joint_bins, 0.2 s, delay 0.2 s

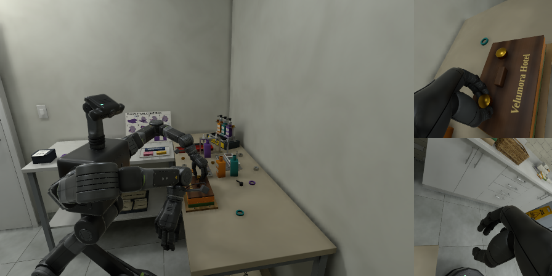R joints 128 34 -125 110 103 -104 164, 409 -251 137, 0 0 -100, -18 -98 0, 32, tips 15 24 124, 24 70 126, 7 70 125, -10 40 66, -21 39 59. L joints 118 83 -116 125 80 -52 18, 408 300 89, -1 1 -100, -89 46 1, 20, tips 16 -29 124, 24 -65 125, 6 -64 125, -10 -43 56, -22 -42 51. Torso joints 268. Base. Camera 602 -853 719, -12 94 -32, 99 13 0

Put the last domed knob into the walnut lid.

128 128 128 128 128 128 128 84 128 128 128 128 128 128 128 128 128 128 128 128 128 128 128 117 114 137 100 182 105 36 14 128 128 128 128 128 128 128 128 128 128 128 128 128 128 128 128 128 128 128
